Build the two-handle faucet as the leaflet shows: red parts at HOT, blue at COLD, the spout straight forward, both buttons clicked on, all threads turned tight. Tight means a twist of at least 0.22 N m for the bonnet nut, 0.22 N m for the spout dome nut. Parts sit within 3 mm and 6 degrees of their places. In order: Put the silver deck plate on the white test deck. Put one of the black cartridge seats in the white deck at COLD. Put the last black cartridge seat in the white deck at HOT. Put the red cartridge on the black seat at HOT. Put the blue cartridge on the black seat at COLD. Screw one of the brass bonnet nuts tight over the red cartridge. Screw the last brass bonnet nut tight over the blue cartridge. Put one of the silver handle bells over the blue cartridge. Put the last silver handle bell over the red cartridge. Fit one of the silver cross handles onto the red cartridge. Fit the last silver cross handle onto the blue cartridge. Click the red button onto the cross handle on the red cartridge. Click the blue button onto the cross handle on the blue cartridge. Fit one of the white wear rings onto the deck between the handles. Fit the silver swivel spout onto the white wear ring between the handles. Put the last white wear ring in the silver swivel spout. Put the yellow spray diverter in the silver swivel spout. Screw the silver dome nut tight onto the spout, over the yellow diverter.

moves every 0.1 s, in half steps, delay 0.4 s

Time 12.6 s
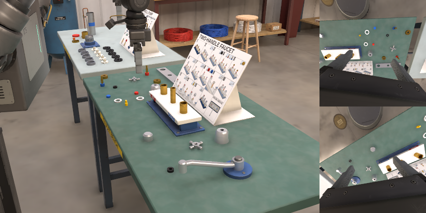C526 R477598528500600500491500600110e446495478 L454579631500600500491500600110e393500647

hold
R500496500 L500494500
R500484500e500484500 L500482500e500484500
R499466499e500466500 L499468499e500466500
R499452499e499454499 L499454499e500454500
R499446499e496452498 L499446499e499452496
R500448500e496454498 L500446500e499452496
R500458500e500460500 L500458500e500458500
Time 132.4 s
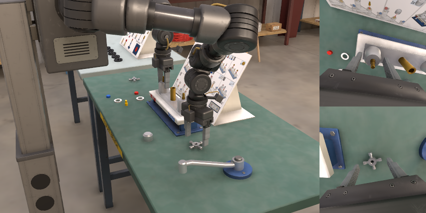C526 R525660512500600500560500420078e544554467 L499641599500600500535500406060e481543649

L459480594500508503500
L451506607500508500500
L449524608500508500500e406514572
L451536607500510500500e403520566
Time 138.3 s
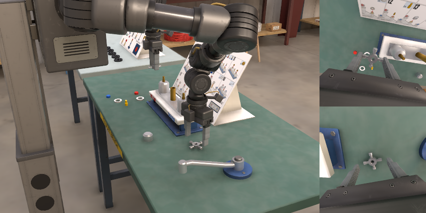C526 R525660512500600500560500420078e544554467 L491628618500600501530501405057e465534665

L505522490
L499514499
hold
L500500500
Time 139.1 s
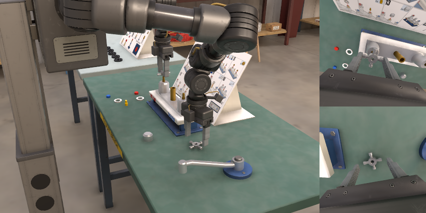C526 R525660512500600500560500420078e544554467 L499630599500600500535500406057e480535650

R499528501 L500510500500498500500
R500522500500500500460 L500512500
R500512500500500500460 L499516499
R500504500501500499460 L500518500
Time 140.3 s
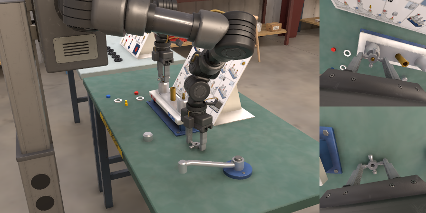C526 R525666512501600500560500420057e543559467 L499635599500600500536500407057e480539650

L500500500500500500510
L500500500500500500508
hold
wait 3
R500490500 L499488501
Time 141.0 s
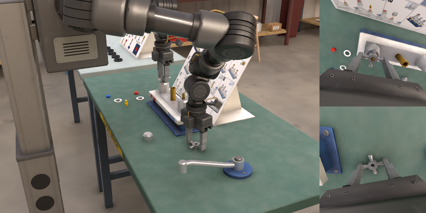C526 R525666512501600500560500420057e543559467 L499635599500600500536500407063e480539650

R500468500 L497466503
R500438503 L488454514500500500475
R498414507500504500500 L469454534
R495400515500508500500e508424509 L449470554
R492398524499512501500e506418519 L436492572
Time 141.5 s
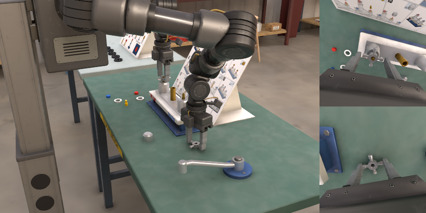C526 R525665512501600500560500420057e543559467 L499633599500600500536500407065e480539650

R491402541499514501500e501422534 L431512582
R490410555499516501500 L429524583
R485428570499516501500 L432536577500502500500
R482446584500516500500 L436548572e417534551
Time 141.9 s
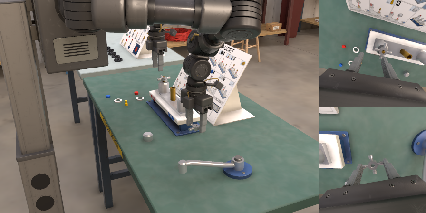C526 R525649513501600501557500418057e545546467 L493626605500600500536500407051e473532657

R480464594500516500500 L444562564
R480480600500514500500 L453576553
R481494593500514500500 L464588541
R485508576501512501500 L475594528
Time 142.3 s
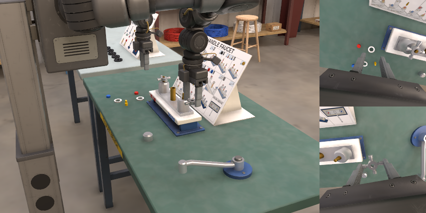C526 R522629527500600500547500411057e545532476 L477632625500600500535500407040e455536672

R492518548e485512546 L487582515
R496524520501502499500 L496558504
R500518503 L501534499
L501514499
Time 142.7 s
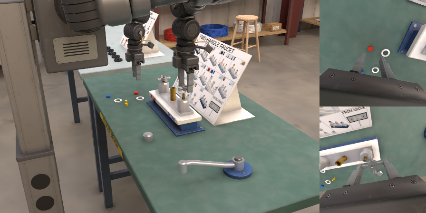C526 R518625547500600499536499407057e541529495 L468649635500600500535500406040e440547679

hold
R499500501
hold
L500506500e506498497
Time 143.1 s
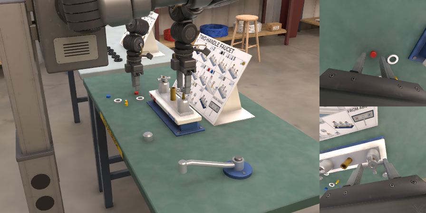C526 R517629551500600500535500406057e539532502 L467660637500600500535500406040e438556679

R499502499500502500500 L500520497
R499504499 L500526497
R499506499500502500500 L500524497
R500508500 L500516500500502500460
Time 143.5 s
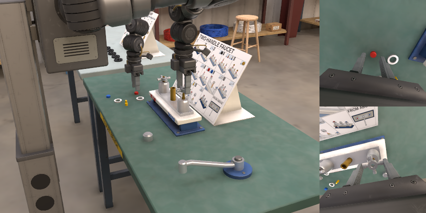C526 R517630552500600500535500406057e539532502 L467661637500600500535500407040e438556679

R500510500 L500508500
R500514500
R499516499
R499516501
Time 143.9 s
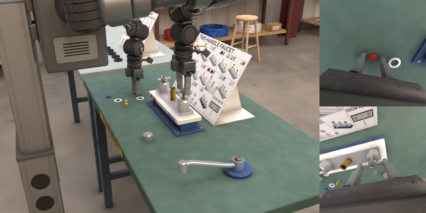C526 R517631551500600500534500406057e539533502 L467665636500600500535500406040e440558678

R500512500
R500508500
hold
hold
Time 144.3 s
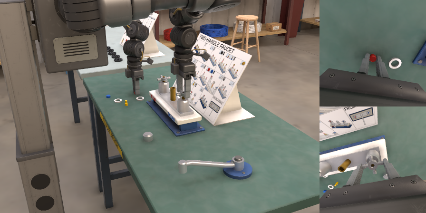C526 R517634551500600500534500406057e539535503 L467666636500600500535500406019e440559678

hold
R500500500500500500510
R500500500500500500508
hold
hold
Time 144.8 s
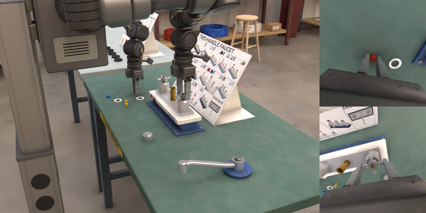C526 R517635551500600500534500406057e539537503 L467666636500600500535500406019e440559678

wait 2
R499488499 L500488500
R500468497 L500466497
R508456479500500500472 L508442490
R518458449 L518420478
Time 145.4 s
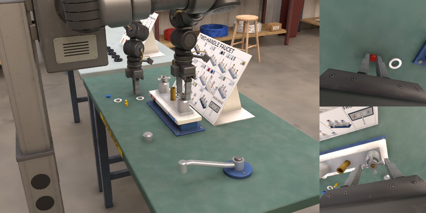C526 R517635551500600500534500406065e539537503 L467666636500600500535500406019e440559678

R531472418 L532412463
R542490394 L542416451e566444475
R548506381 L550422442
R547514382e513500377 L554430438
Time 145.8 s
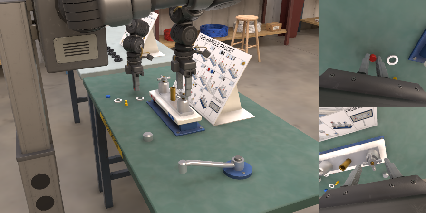C526 R517630550501600500534500406062e540533501 L467659636501600500535500406019e439555678

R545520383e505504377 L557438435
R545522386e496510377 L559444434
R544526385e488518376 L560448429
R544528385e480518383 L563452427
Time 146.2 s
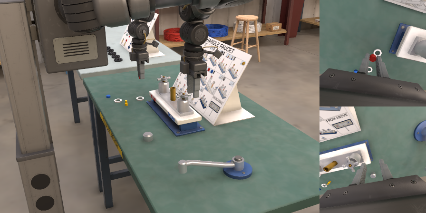C526 R525627529501600500534500406037e544530479 L475642626501600500535500406019e451544674

R545534386e474518391 L560462432e564452434
R545540389500500500500e470522398 L551478443e553458439
R539550397e469530415 L533496462
R533556414 L515512481
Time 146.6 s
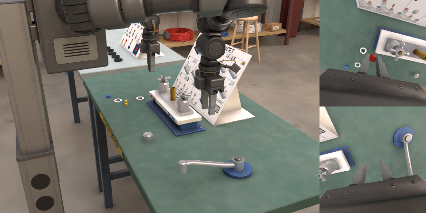C526 R535631505500600500534500406037e543532452 L488629612500600500535500406019e468535663

R524554440e477548451 L506516495e507510496
R513546469 Le503506497
R503532489
R500514497
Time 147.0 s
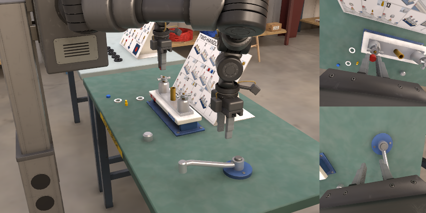C526 R544640481500600500534501406037e537537431 L498624600500600501535501406019e479528650

R500502500
hold
hold
hold
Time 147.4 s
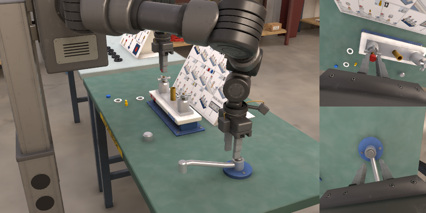C526 R548650472500600500534500406037e534545424 L499626599500600500535500406019e480529649

L500508500
L500518500
L500522500
L500520500
L500518500
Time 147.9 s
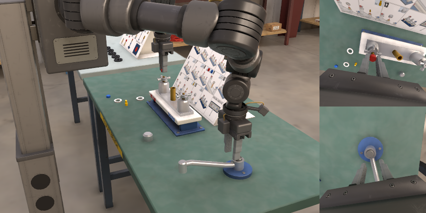C526 R547651472500600500534500406037e534545424 L499626599500600500535500406019e480529649

L500514500
L500512500
L500510500
L500512500
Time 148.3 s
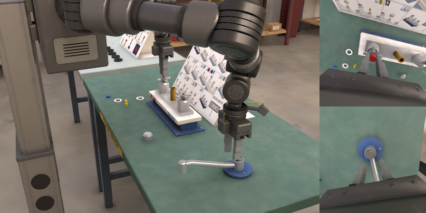C526 R548651472500600500534500406037e534545424 L499630599500600500535500406019e481532649

L500514500
hold
hold
L500508500
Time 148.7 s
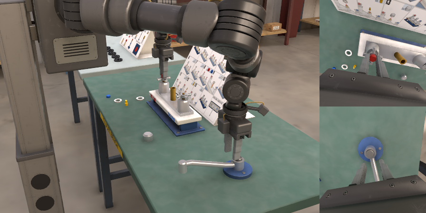C526 R547651472500600500534500406037e534545424 L499632599500600500535500406019e481534649

L500502500
L500498500
L500494500
hold
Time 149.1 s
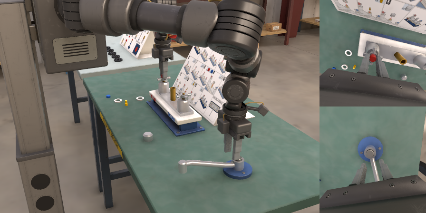C526 R547651472500600500534500406037e534545425 L499632599500600500535500406019e481534649

hold
L500494500500498500510
L500494500500498500508
L500494500500500500500
hold
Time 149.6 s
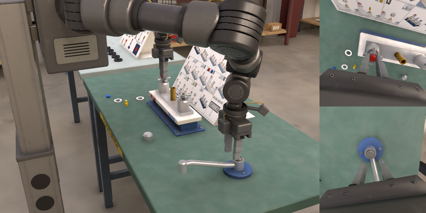C526 R548651472500600500534500406037e534545424 L499632599500600500535500406019e481534649

L499490501
L494472503
L477466510500500500513
L448476523
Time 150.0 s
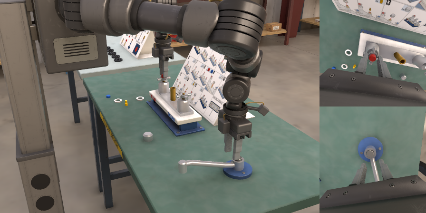C526 R548651472500600500534500406037e534545424 L499631599500600500535500406027e481534649

L419498536
L399522546
L390542551e445532555
L389550550e442546555
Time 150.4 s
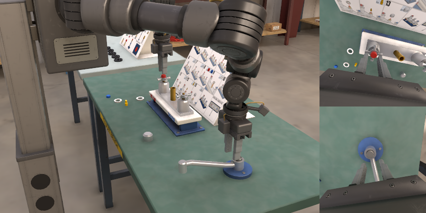C526 R548651472500600500534500406037e534545424 L497627600500600500535500406027e479530651

L391554547
L390556548
L391558547
L391562547
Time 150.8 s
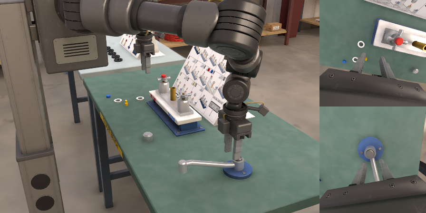C526 R547651472500600500534500406037e534545424 L478630609500600500535500406040e469534662

L400564545
L413566538
L432560529e380548520
L462548518
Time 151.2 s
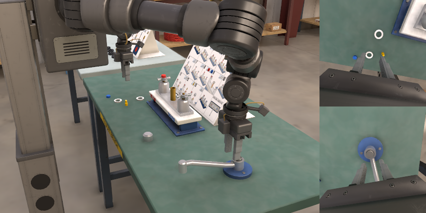C526 R548651472500600500534500406037e534545425 L455642619500600500535500406040e450547675

L484532509
hold
hold
L501500499
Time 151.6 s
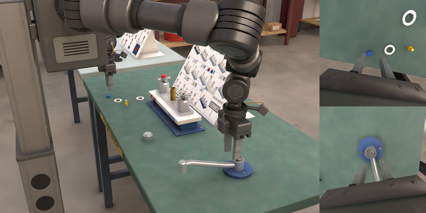C526 R547651472500600500534500406037e534545425 L436656628500600500535500406040e423559682

hold
L499508499
L500520497
L503526497
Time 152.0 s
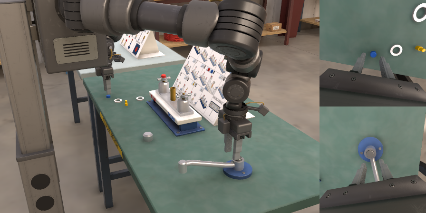C526 R548651472500600500534500406037e534545424 L434660629500600500535500406040e418561683

L501524499
L500516500
hold
L500502500
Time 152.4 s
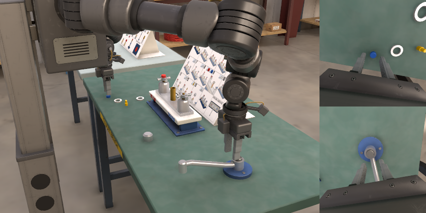C526 R547651472500600500534500406037e534545424 L434662628500600500535500406040e418563682

hold
L500500500500500500460
hold
hold
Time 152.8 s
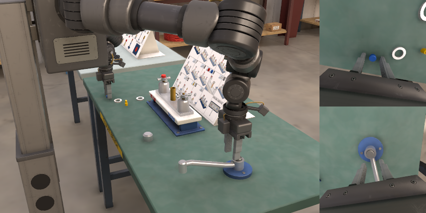C526 R548651472500600500534500406037e534545424 L434666628500600500535500406040e418565682

hold
hold
hold
hold
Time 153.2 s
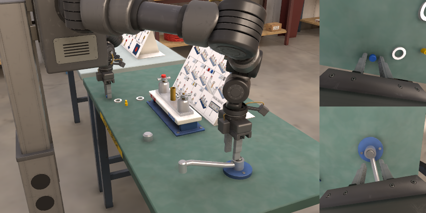C526 R548651472500600500534500406037e534545424 L434666628500600500535500406026e418565682

hold
L509484489
L524466476
L549458456
L571456436e662492453
L584456423
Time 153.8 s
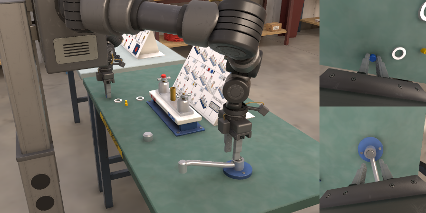C526 R548651472500600500534500406037e534545424 L434666628500600500535500406019e418565682

L589456419
L589458419
L586458419
L585458418e606452409
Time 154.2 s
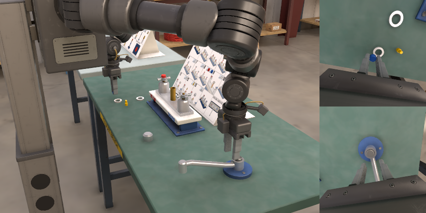C526 R547650472500600500534500406037e534545425 L446657617501600500535499406019e439564677

L588458418e598428403
L588458418e580426403
L589456417
L588456418
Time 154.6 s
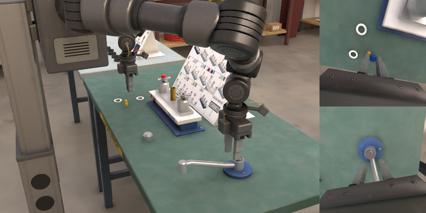C526 R548651472500600500534500406037e534545425 L465648600500600500535500406019e471557658

L587458421
L586458422
L589458419
L586460419
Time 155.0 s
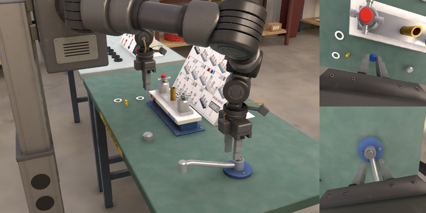C526 R548651472500600500534500406037e534545425 L484638582500600501535501406019e488543638

L583462422e521468419
L568472435
L552484453
L531500472
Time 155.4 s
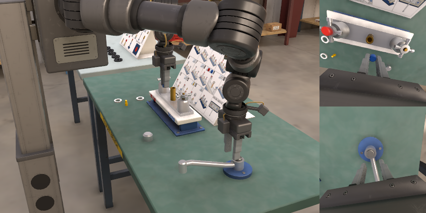C526 R548651472500600500534500406037e534545425 L502630565500600500535500406019e496536621

L515512489
L506512497
hold
hold
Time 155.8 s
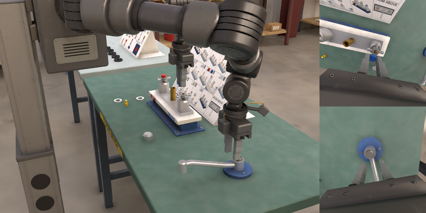C526 R548651472500600500534500406037e534545425 L516625552500600500535501406019e499531606

hold
L499518501
L499532501
L501528501
L501518501
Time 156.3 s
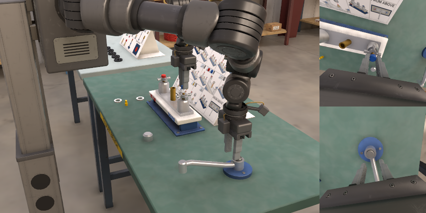C526 R548651472500600500534500406037e534545425 L517626551500600500535500406019e500533604

L500514500
L500510500
L500512500
L500514500
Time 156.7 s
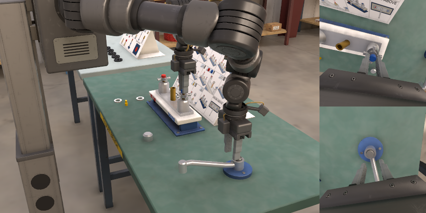C526 R548651472500600500534500406037e534545425 L517631551500600500535500406019e500536604

hold
hold
L500508500
L500502500
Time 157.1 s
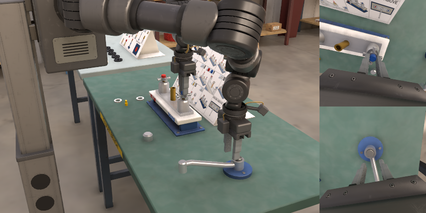C526 R547650472500600500534500406037e534545425 L517632551501600500535500406019e500537603

L500498500
L500496500
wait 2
L500494500500500500510
L500494500500500500508
